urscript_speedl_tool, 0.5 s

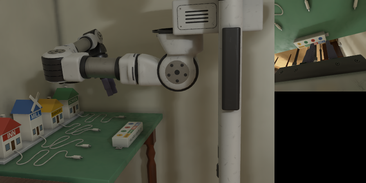R -120 288 1336, 28 95 -11, 35 1 94, 33. Base. Camera 1251, -1 21 98, 100 6 0

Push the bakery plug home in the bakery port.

speedl(in_tool([0.192, -0.039, 0.095, 0.02, -0.16, 0.06]), a=5)
rq_move(179)
set_base([0.000, 0.000, 0.000])
